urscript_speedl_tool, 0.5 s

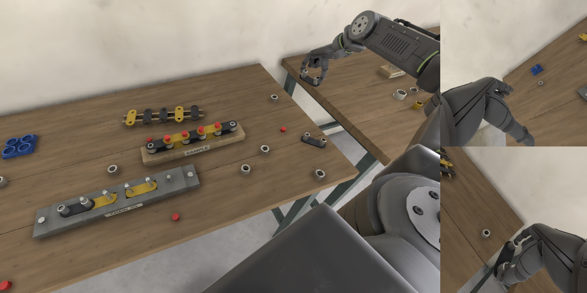R 303 401 627, 0 100 0, -56 0 83, 42, tips 13 3 105, 12 77 106, 5 37 53, -9 36 47, -18 35 42. L -567 223 63, 0 100 0, 54 0 -84, 81, tips 13 10 103, 18 -89 104, 3 -90 105, -11 -90 102, -24 -88 86. Base. Head -33 51. Camera 527, 0 78 63, 100 0 0

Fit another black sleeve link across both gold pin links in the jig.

speedl(in_tool([0.000, 0.006, 0.003, 0.01, 0.00, 0.00]), a=5) # right
rq_move(171) # right
set_thumb([0.000, 0.000, 0.000]) # right
set_index([0.000, 0.000, 0.000]) # right
set_middle([0.000, 0.000, 0.000]) # right
set_ring([0.000, 0.000, 0.000]) # right
set_little([0.000, 0.000, 0.000]) # right
speedl(in_tool([0.000, -0.007, 0.003, -0.01, 0.00, 0.00]), a=5) # left
rq_move(0) # left
set_thumb([0.000, 0.000, 0.000]) # left
set_index([0.000, 0.000, 0.000]) # left
set_middle([0.000, 0.000, 0.000]) # left
set_ring([0.000, 0.000, 0.000]) # left
set_little([0.000, 0.000, 0.000]) # left
set_base([-0.043, 0.015, -0.076])
set_head([0.00, 0.00])
